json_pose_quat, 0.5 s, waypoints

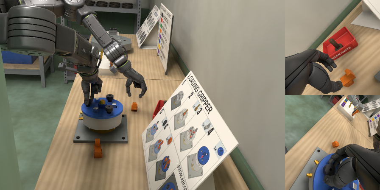R 442 5 980, -2 -18 -98, 14 97 -18, 27, tips 12 19 104, 20 60 105, 5 59 104, -8 33 50, -18 33 45. L 623 159 936, 0 0 -100, -100 9 0, 32, tips 13 -17 104, 20 -61 105, 6 -62 105, -8 -34 56, -18 -33 50. Base. Camera 538 -916 1447, 10 90 -43, 99 -7 7
{"right": {"position": [0.442, 0.005, 0.980], "rotation": [0.002, -0.073, -0.993, 0.092], "gripper": 0.027, "thumb": [0.012, 0.019, 0.104], "index": [0.020, 0.060, 0.105], "middle": [0.005, 0.059, 0.104], "ring": [-0.008, 0.033, 0.050], "little": [-0.018, 0.033, 0.045]}, "left": {"position": [0.623, 0.159, 0.936], "rotation": [0.002, -0.675, 0.738, 0.001], "gripper": 0.032, "thumb": [0.013, -0.017, 0.104], "index": [0.020, -0.061, 0.105], "middle": [0.006, -0.062, 0.105], "ring": [-0.008, -0.034, 0.056], "little": [-0.018, -0.033, 0.050]}, "base": [0.000, 0.000, 0.000]}

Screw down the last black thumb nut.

{"right": {"position": [0.441, 0.006, 0.980], "rotation": [-0.035, 0.398, -0.913, 0.080], "gripper": 0.024, "thumb": [0.013, 0.022, 0.104], "index": [0.020, 0.059, 0.105], "middle": [0.005, 0.058, 0.104], "ring": [-0.008, 0.033, 0.056], "little": [-0.018, 0.033, 0.050]}, "left": {"position": [0.624, 0.158, 0.935], "rotation": [0.001, -0.674, 0.738, 0.001], "ring": [-0.008, -0.033, 0.055], "little": [-0.017, -0.033, 0.050]}}
